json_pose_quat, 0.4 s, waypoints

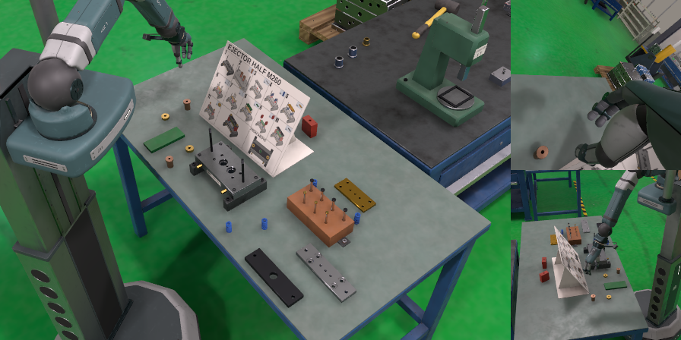R 29 678 229, 0 0 -100, -3 100 0, 38, tips 15 20 124, 24 73 125, 6 74 125. Base. Camera 809 -815 1411, -23 65 -72, 95 32 -1
{"arm": {"position": [0.029, 0.678, 0.229], "rotation": [0.001, -0.013, 1.000, -0.002], "gripper": 0.038, "thumb": [0.015, 0.020, 0.124], "index": [0.024, 0.073, 0.125], "middle": [0.006, 0.074, 0.125]}, "base": [0.000, 0.000, 0.000]}

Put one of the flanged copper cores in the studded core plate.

{"arm": {"position": [0.023, 0.680, 0.132], "rotation": [0.001, -0.015, 1.000, -0.002]}}
